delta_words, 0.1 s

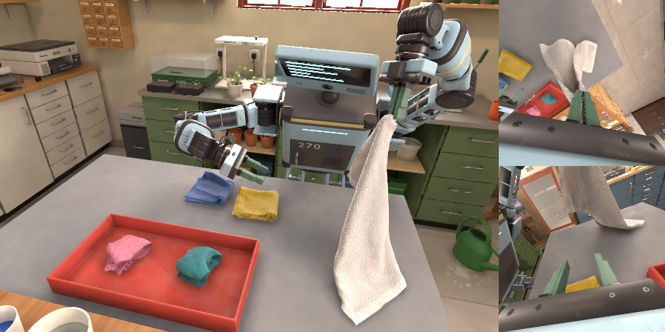R 49 501 809, 90 38 -19, -25 10 -96, 48. L 352 251 689, -16 93 -33, 42 -24 -88, 4. Base. Camera 1476, 1 50 86, 100 -2 0

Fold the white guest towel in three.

R right 3 down 1 near 4 tipnear 4 ccw 1 tipright 2 open 2 L left 2 up 24 away 12 tipaway 0 close 4
